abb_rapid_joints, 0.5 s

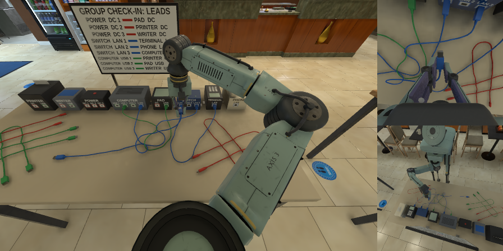R joints 50 104 -74 104 107 -101 49, 694 34 914, 2 1 -100, 15 -99 0, 15. Torso joints 563. Base. Head 0 46. Camera 236 0 1294, 70 0 -72, 0 -100 0
MoveAbsJ [50.4,103.8,-73.9,104.4,106.7,-100.7,49.2], vmax, fine, tool0;
g_MoveTo 14.7;
Set_torso [562.9];
Set_base [0.0,0.0,0.0];
Set_head [-0.1,45.9];

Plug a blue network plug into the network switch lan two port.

MoveAbsJ [46.8,99.0,-82.3,91.4,98.0,-96.5,44.4], vmax, fine, tool0;
g_MoveTo 0.0;
Set_base [-0.1,0.0,0.0];
Set_head [0.0,45.9];
